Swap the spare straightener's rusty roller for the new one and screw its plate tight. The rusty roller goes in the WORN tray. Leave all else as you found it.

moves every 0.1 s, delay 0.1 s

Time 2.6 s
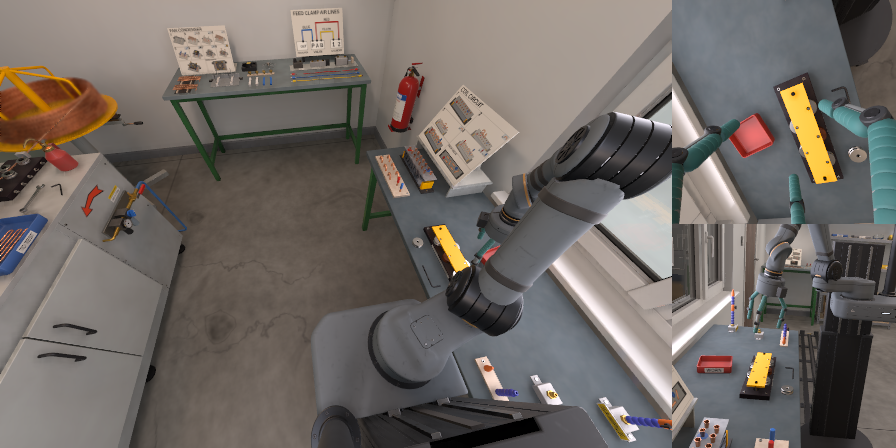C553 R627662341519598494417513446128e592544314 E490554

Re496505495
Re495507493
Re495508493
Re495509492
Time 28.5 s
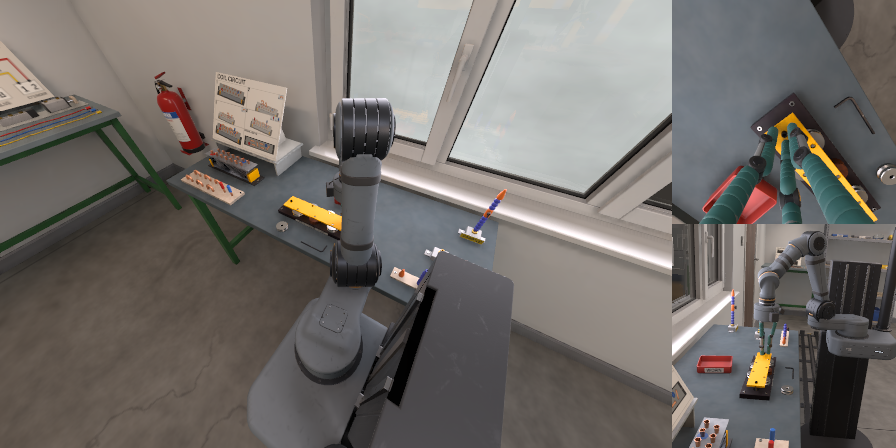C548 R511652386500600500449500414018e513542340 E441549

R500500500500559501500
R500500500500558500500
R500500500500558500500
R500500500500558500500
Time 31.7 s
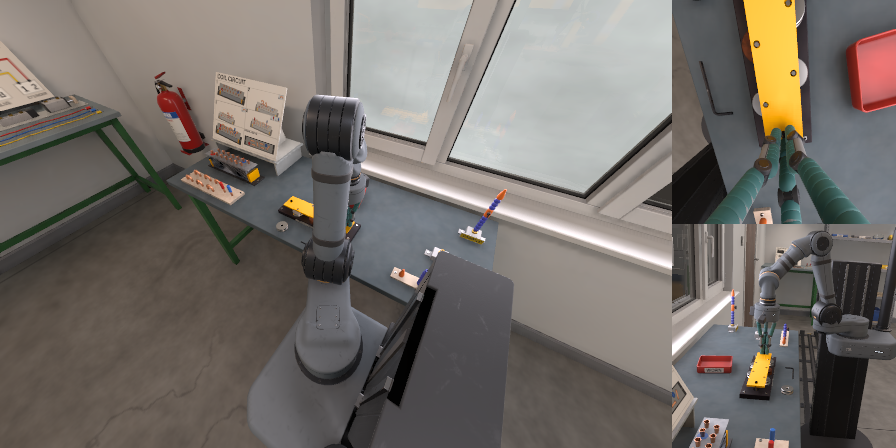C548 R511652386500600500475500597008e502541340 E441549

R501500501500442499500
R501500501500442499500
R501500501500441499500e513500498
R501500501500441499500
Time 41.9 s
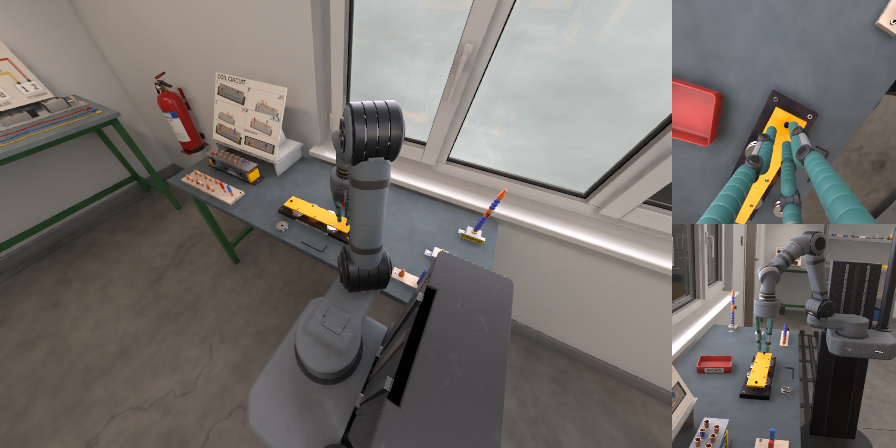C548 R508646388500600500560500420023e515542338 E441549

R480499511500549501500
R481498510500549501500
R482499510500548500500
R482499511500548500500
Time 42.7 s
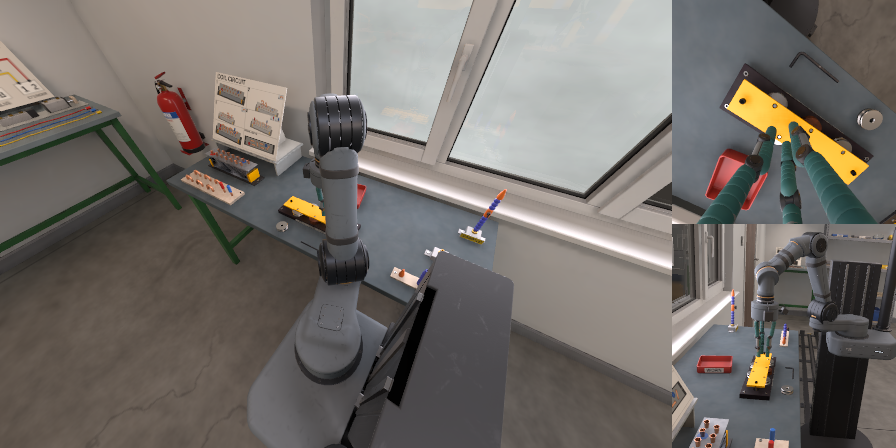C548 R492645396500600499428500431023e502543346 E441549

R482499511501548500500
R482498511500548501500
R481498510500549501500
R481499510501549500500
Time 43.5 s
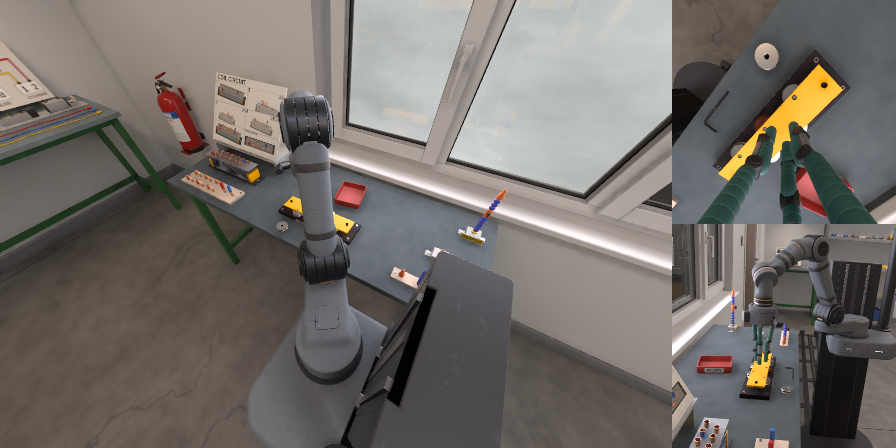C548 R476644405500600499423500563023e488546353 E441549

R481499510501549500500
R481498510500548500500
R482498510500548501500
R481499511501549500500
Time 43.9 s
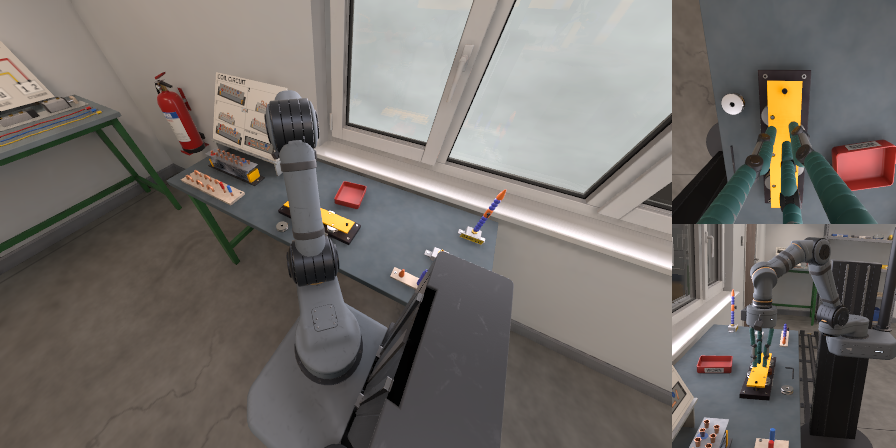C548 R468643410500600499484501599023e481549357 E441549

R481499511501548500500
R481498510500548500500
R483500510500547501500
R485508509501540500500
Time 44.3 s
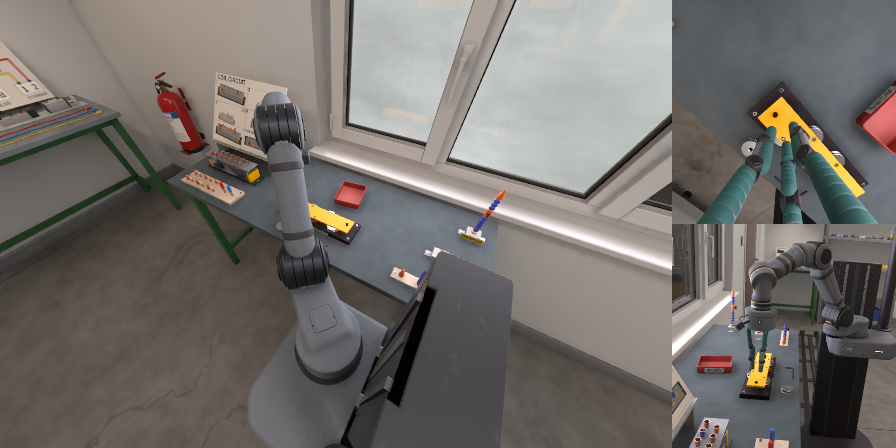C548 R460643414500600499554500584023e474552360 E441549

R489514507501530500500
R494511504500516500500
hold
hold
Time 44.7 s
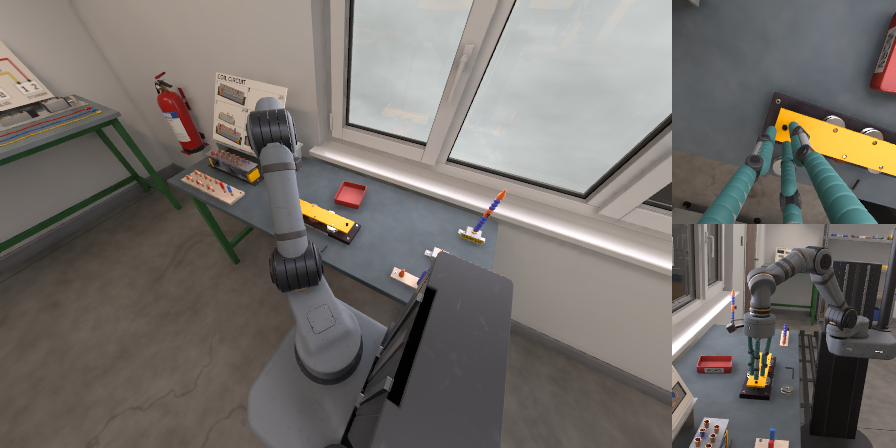C548 R455647417500600499585500552023e469556363 E441549

R500499500501500500500
R499500500
hold
R500501500
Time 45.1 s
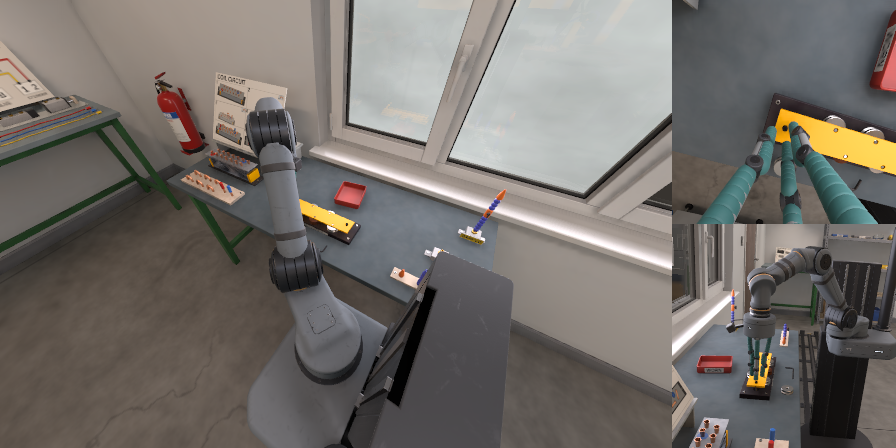C548 R455647417500600500586500552023e469555363 E441549

R501508500
R502515500500500500494
R501514501
R501509501500500500476
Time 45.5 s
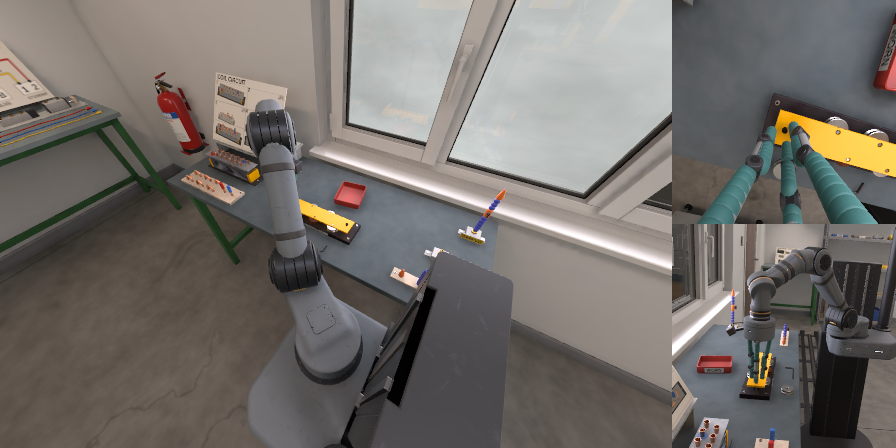C548 R455650417500600500586500552023e469556363 E441549

R500504500
hold
hold
hold
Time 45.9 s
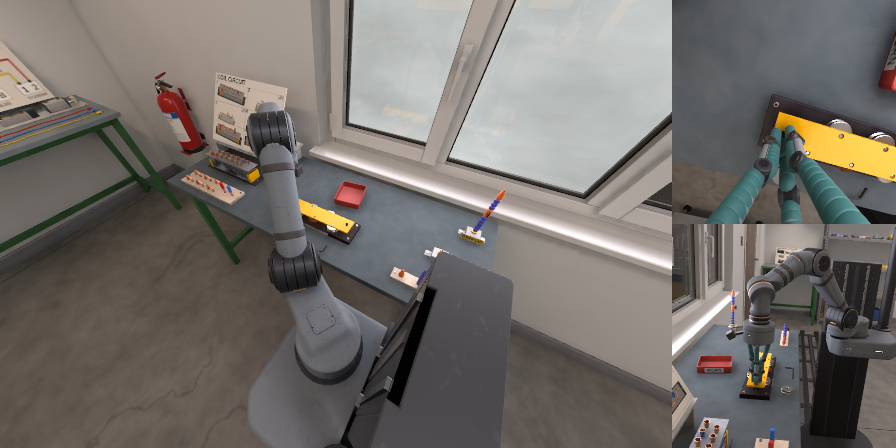C548 R455652417500600500586500552008e468557364 E441549

hold
R500500501500496500500
R500500501500476500500
R500500501500455500500
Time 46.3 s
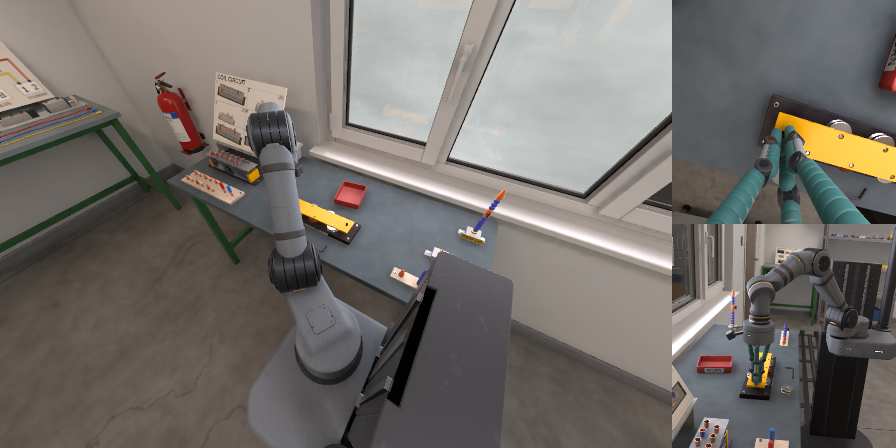C548 R455652417500600500585500553007e469557364 E441549

R500500501500445500500
R500500501501443500500e509498502
R500500501501442500500
R500500501500442500500
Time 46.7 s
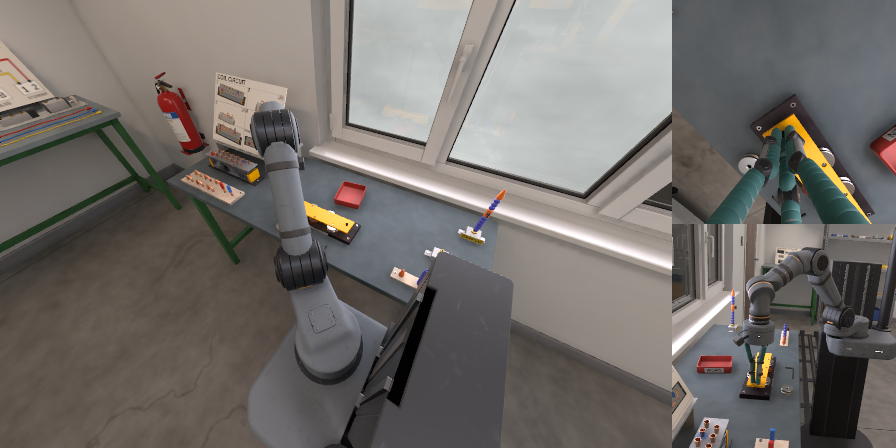C548 R455652417500600500526500596007e471556365 E441549

R499500501500443500500
R499500501500443500500
R499500501501442500500
R499500501501442500500
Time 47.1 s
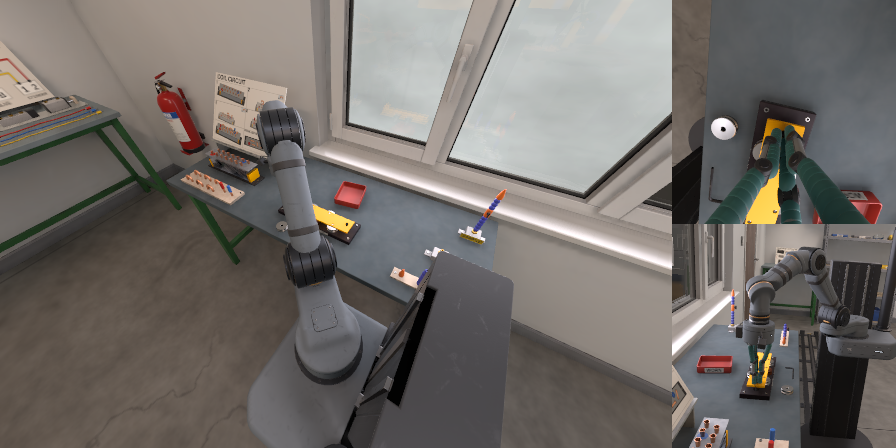C548 R455652417500600500445500583007e473556366 E441549

R499500501500442499500
R499500501500443499500
R499500501500443500500
R499500501500442500500
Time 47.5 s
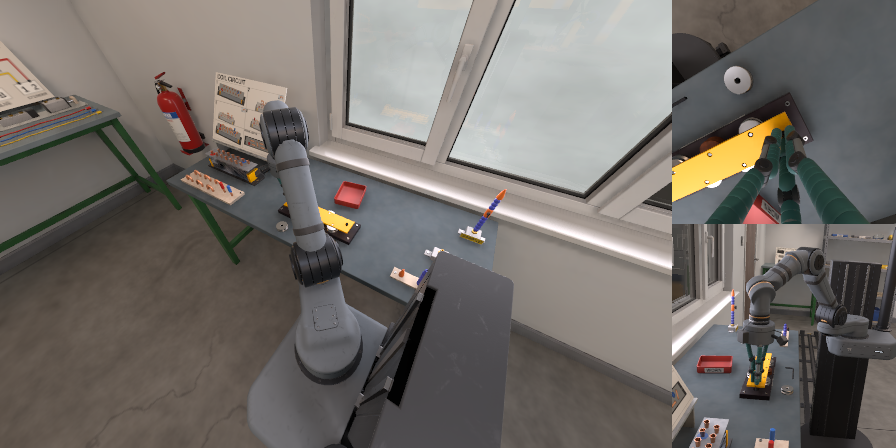C548 R455652417501600500401501513007e475556366 E441549

R499500501500442500500
R499500501501442500500
R499500501501442500500
R499500501500443500500
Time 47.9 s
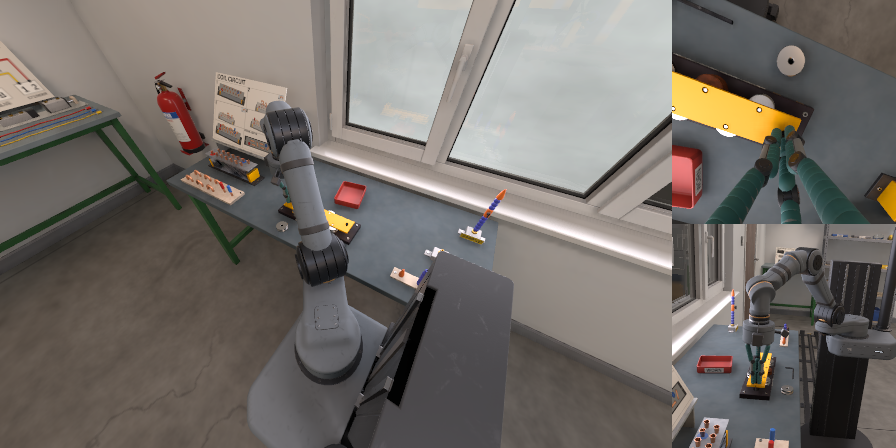C548 R455652417500600500425500434007e477557367 E441549

R499500501500443499500
R499500501501442499500
R499500501501442500500
R499500501500442500500
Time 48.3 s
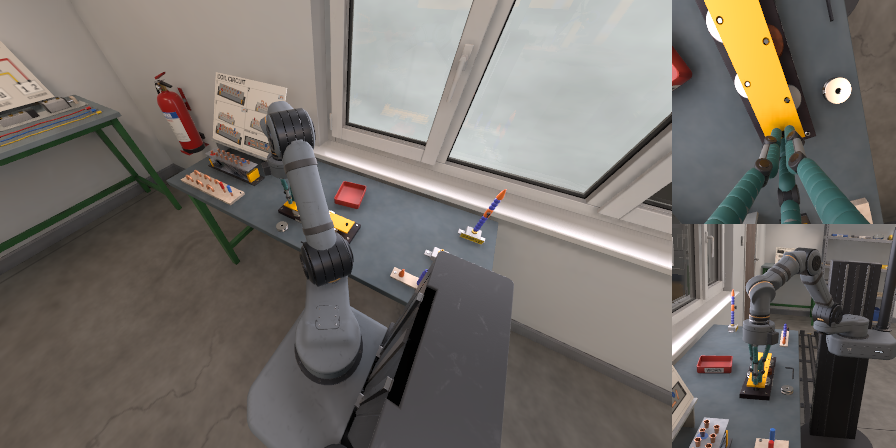C548 R455652417500600500500500400007e478557367 E441549

R499500501500442499500
R499500501501443499500
R499500501501443500500
R499500501500446500500
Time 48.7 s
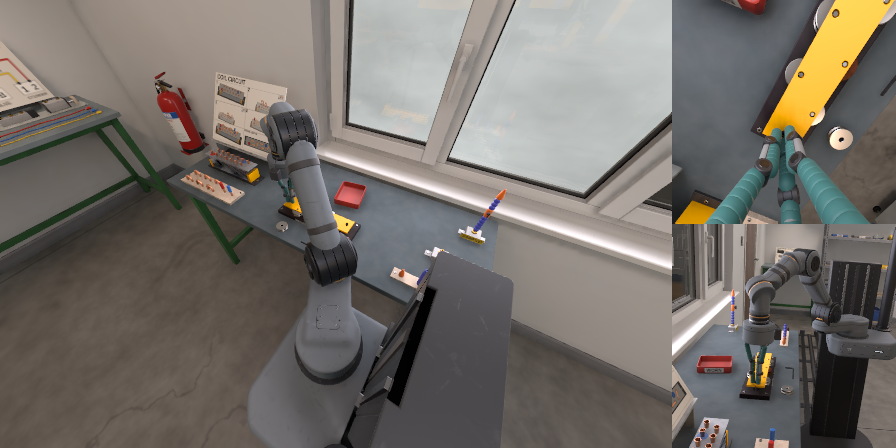C548 R455652417501600500575499434007e479558367 E441549

R499500501500466500500e505503501
R499500501501487500500
hold
hold
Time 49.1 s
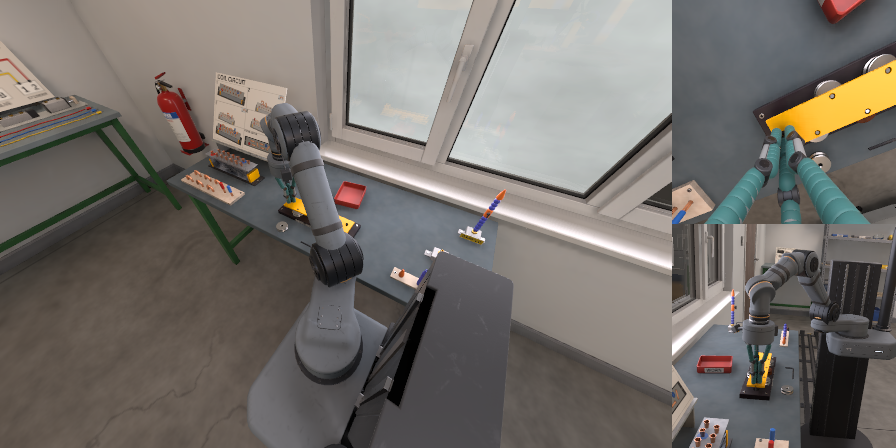C548 R455652417500600500598500480007e480559368 E441549

R499500501500500500511
hold
hold
hold
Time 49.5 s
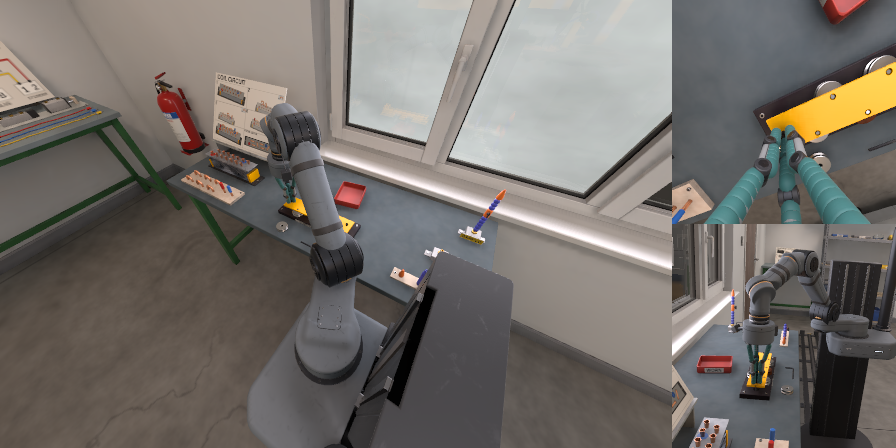C548 R455652417500600500598500480011e481559368 E441549

hold
hold
R500500499500504500500
R500500499500524500500
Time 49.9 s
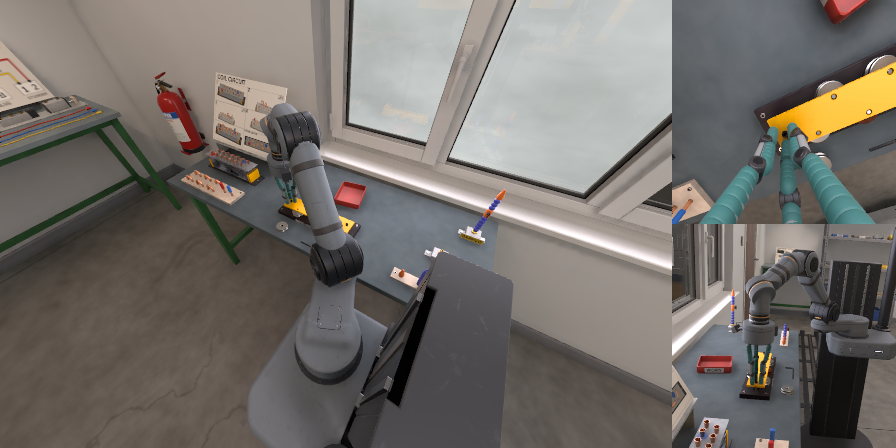C548 R455652417500600500598500480018e481559368 E441549

R501500500500546501500
R501501500500556501500
R500500500500558501500
R499500500500559500500
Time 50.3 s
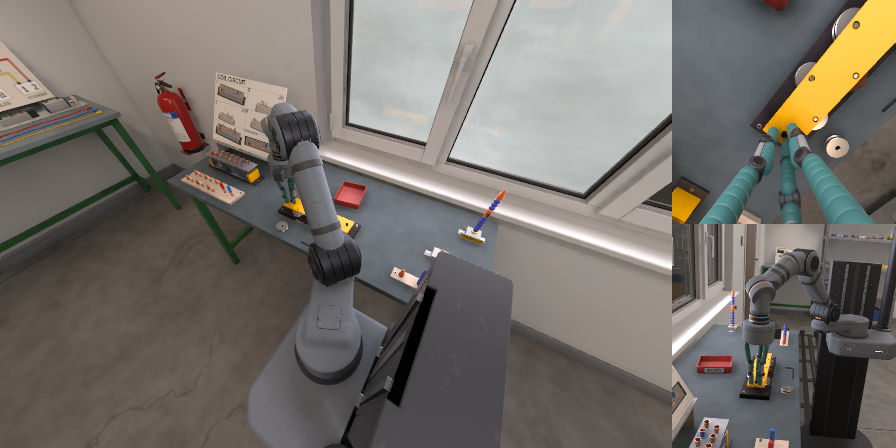C548 R456652417500600500572500431018e480558367 E441549

R500500500499559500500
R500500500499558501500
R500500500500558501500
R500500500500558500500
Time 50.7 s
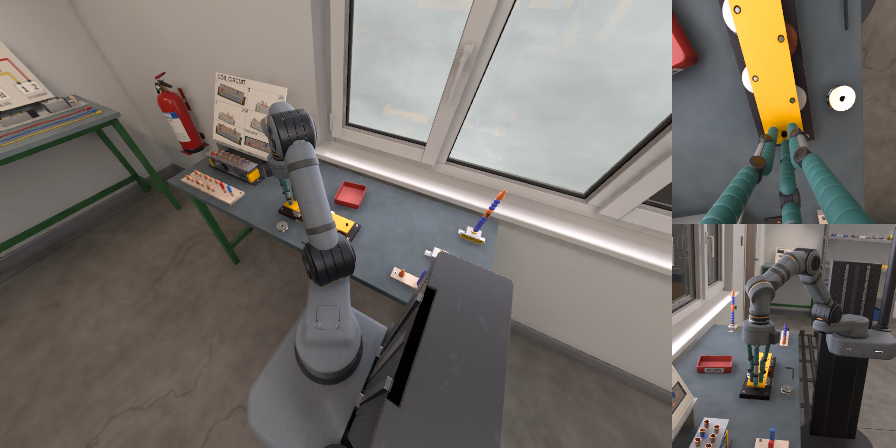C548 R455652417500600500493500400018e479557367 E441549

R500500500500558500500
R500500500500559500500
R500500500500559501500
R500500500500558501500e499500499
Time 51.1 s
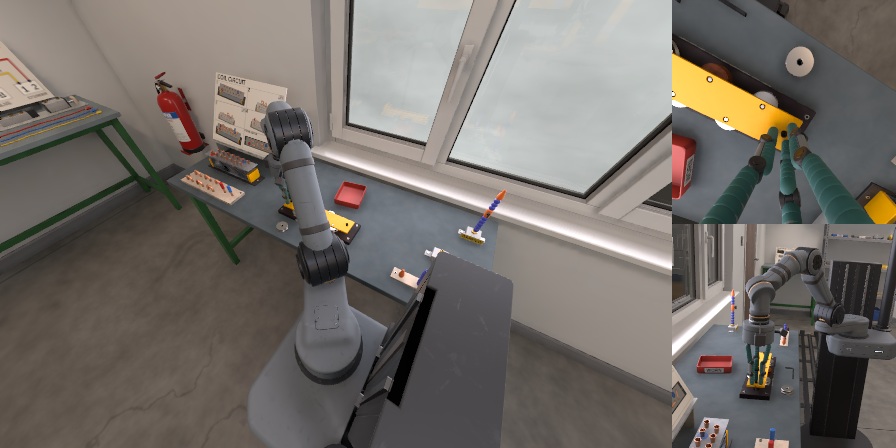C548 R455652417500600500419500441018e476557367 E441549

R500500500500558500500
R501500500500558500500
R500500500500558500500
R500500500500558500500
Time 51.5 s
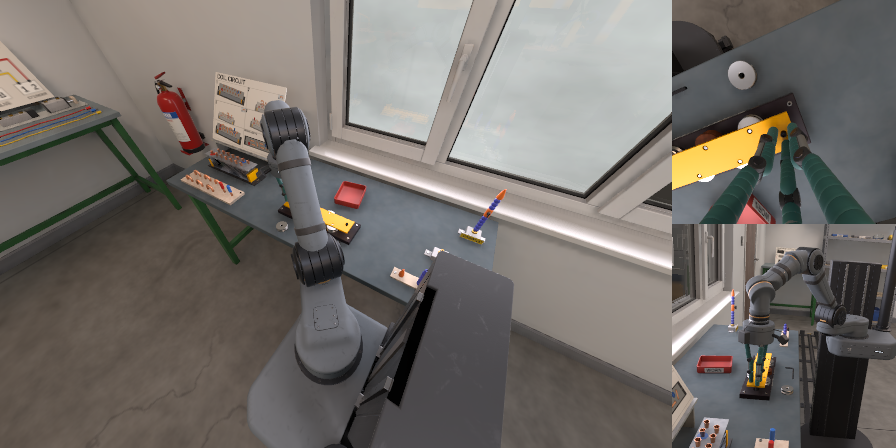C548 R455652417500600500403500524018e475556366 E441549

R500500500500558501500
R500500500500558501500
R500500500500559500500
R500500500500559500500
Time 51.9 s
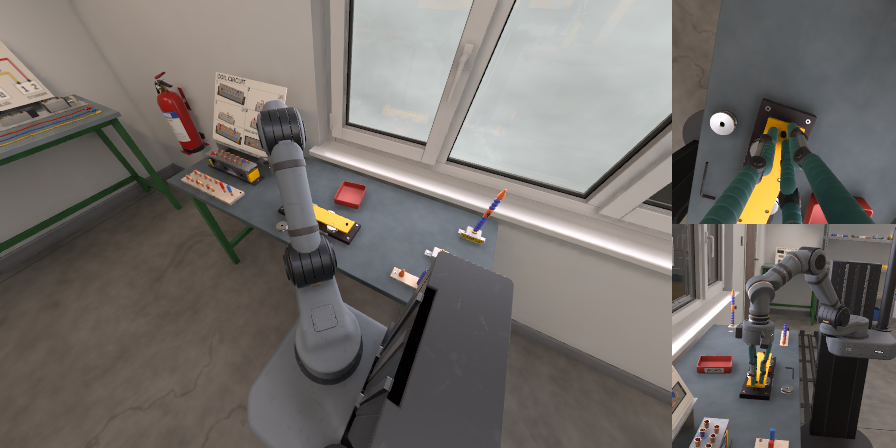C548 R455652417500600500456500590018e473556365 E441549

R500500500500558500500e497499499
R500500500500558500500
R501500500500554500482
R500500500500534500500
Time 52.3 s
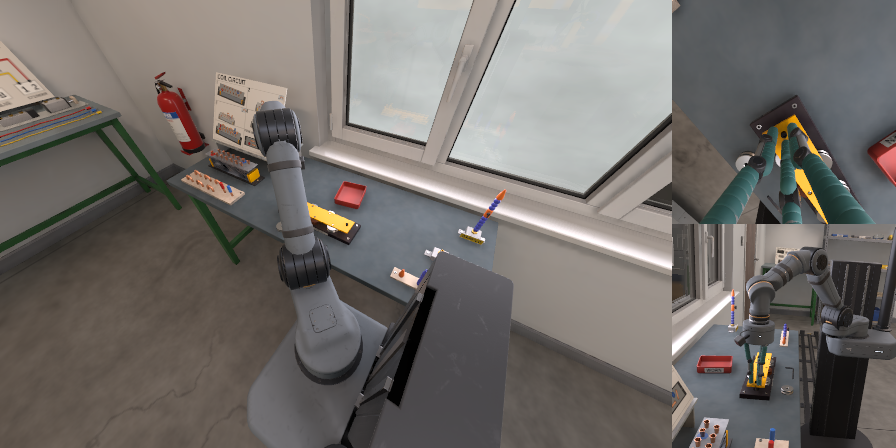C548 R455652417500600500541500591018e471556365 E441549

R499500500500512500500
R500500500
hold
hold
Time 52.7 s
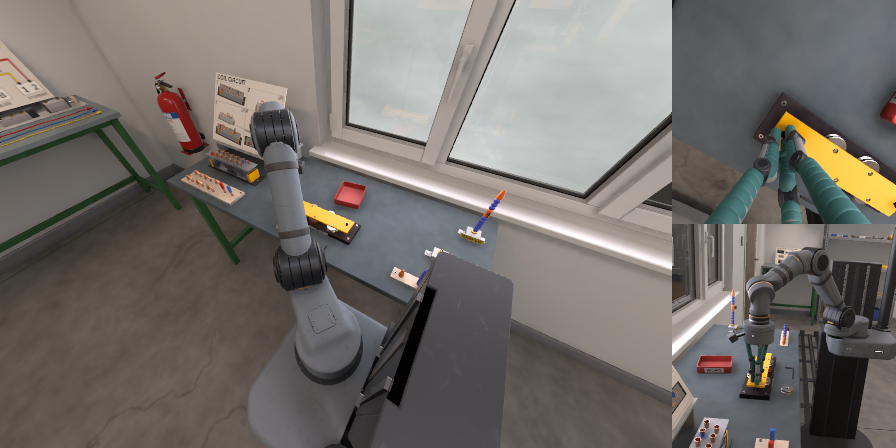C548 R455652417500600500567500575009e470556365 E441549

R500500500500496500500
R500500501500476500500
R500500501500454499500
R500500501501444499500
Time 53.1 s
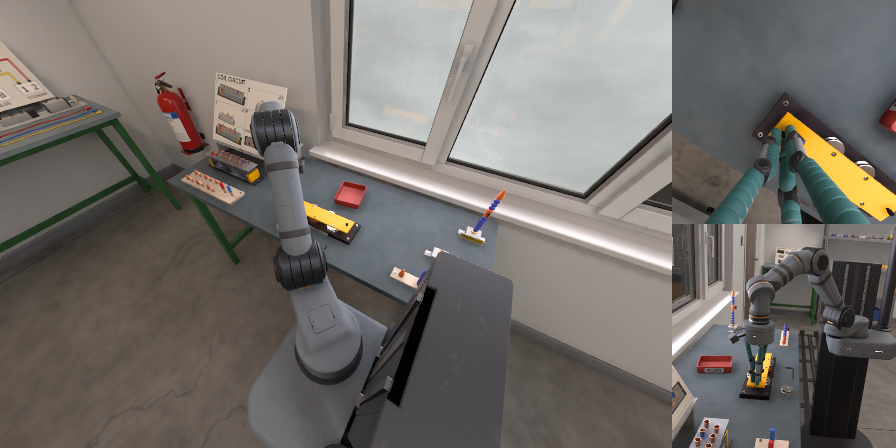C548 R455652417500600500554500584008e471556365 E441549

R500500501501442500500
R500500501500442500500
R500500501500442500500
R500500501500441500500
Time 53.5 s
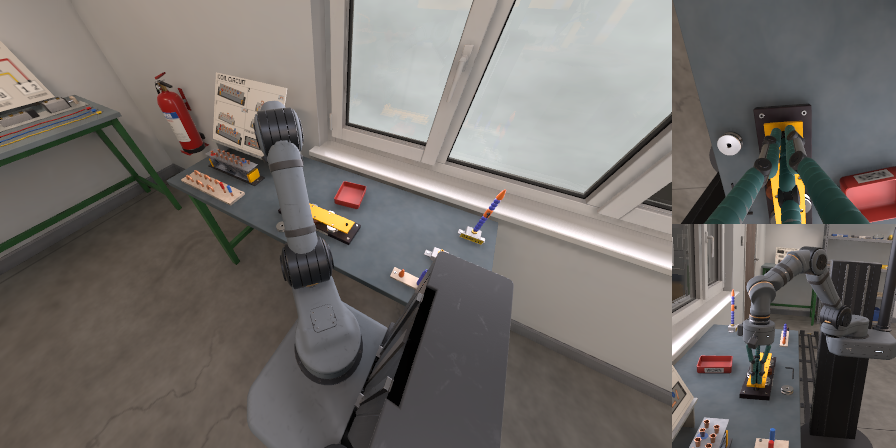C548 R455652417500600500473500596008e472556365 E441549

R500500501500441500500
R500500501500442500500
R500500501501442499500
R500500501501442499500
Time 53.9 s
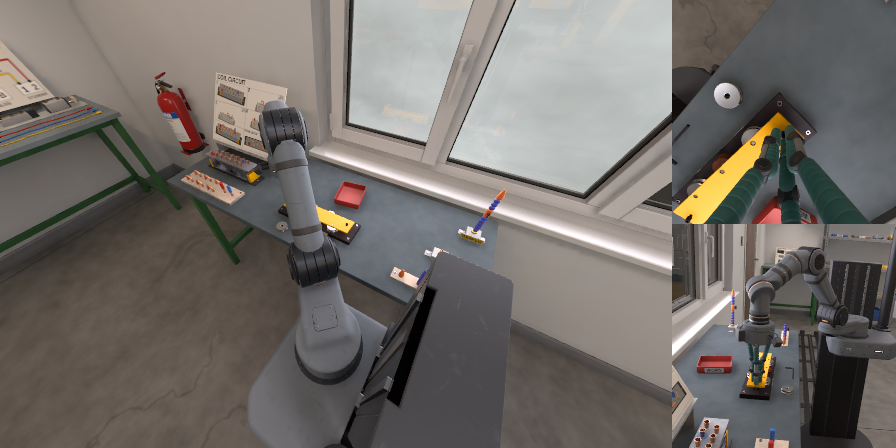C548 R455652417500600500409500541008e474556366 E441549

R500500501500442500500e508503502
R500500501500442500500
R500500501500441500500
R500499501500441499500
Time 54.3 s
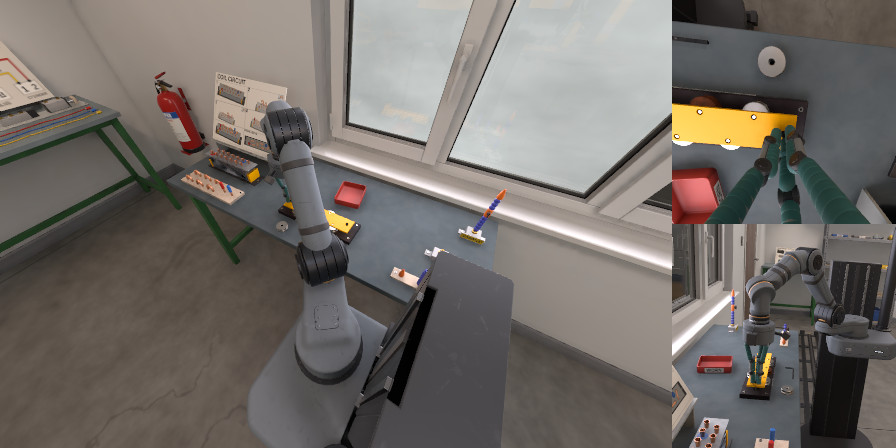C548 R455652417500600500410500456008e477556366 E441549

R500499501500442499500
R500500500501442500500
R500500500501442500500
R500500501500442499500
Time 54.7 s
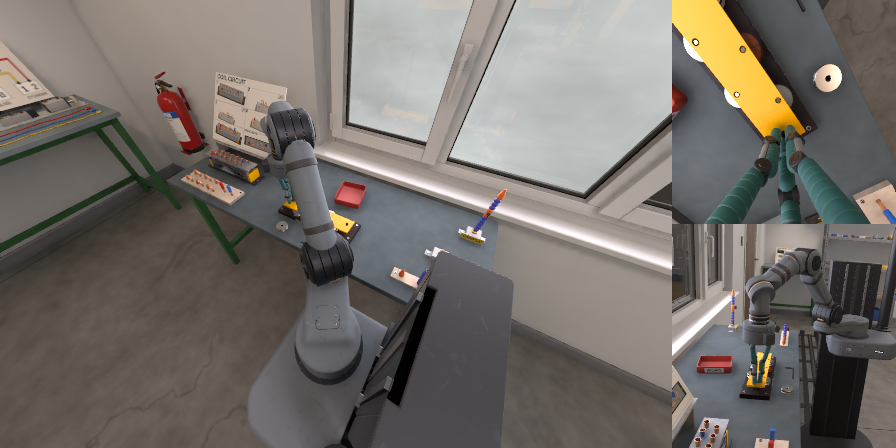C548 R455652417500600500476500403008e478557367 E441549

R500500501500442499500
R500500500501442499500
R500500500501441500500
R500500501500441499500
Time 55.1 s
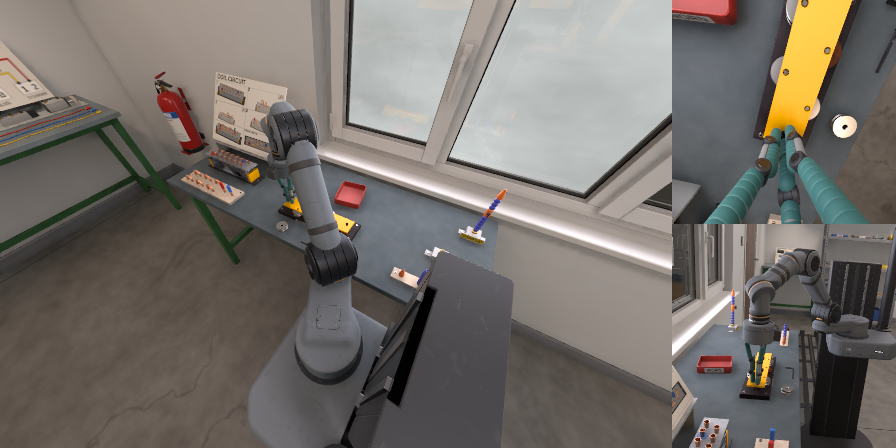C548 R455652417500600500559500419008e479558367 E441549

R500500501500446499500
R500500500501466500500
hold
R500500501500498500500
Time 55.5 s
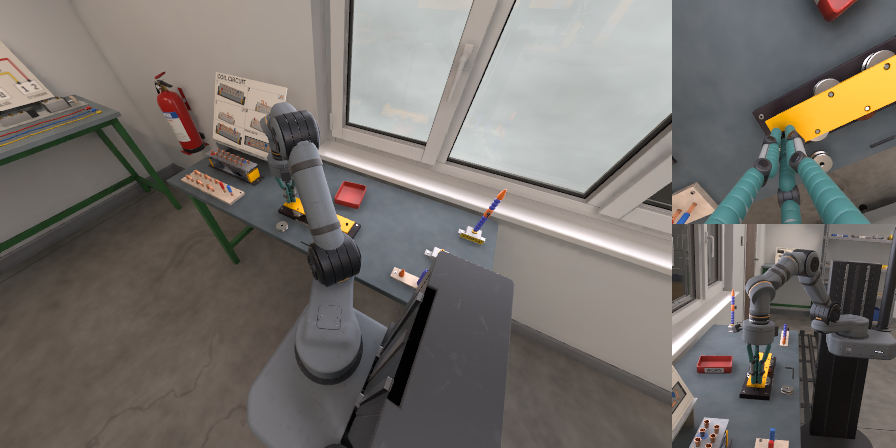C548 R455652417500600500598500478008e480558367 E441549

hold
hold
R500500500500500500510
hold
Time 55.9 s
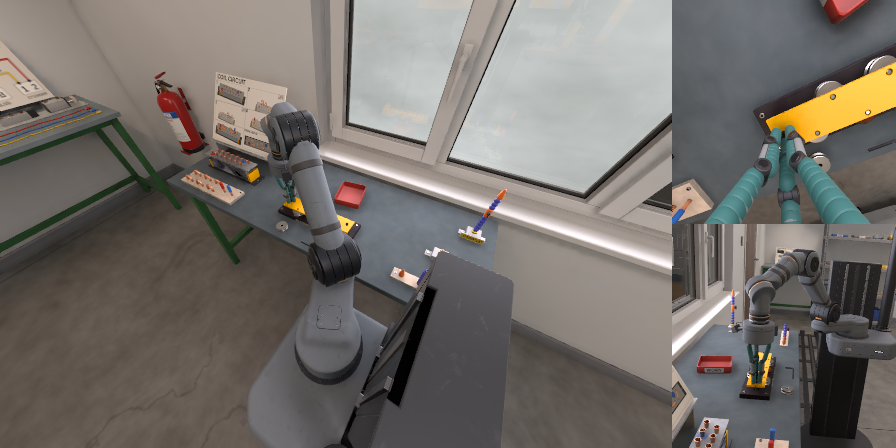C548 R455652417500600500598500480008e480558368 E441549

hold
hold
R499500500500504500500
R499500500500525500500
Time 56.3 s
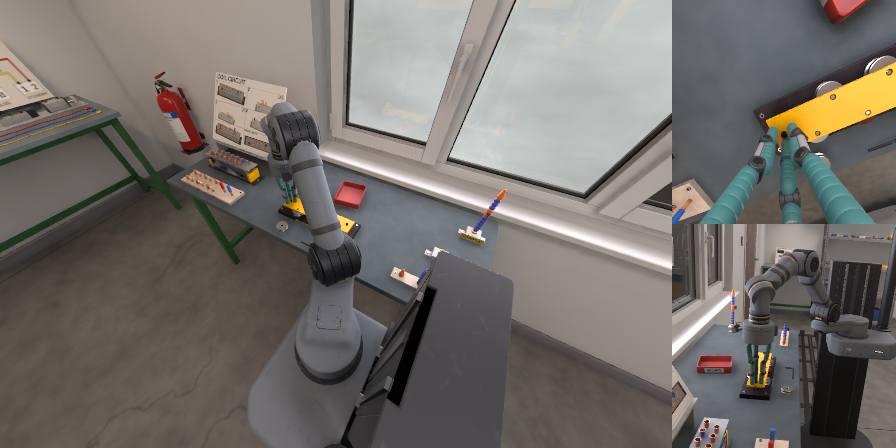C548 R455652417500600500598500480018e480558367 E441549

R500500500500546500500
R500500500500556501500e501499499
R500500500500558501500
R501500500500559500500
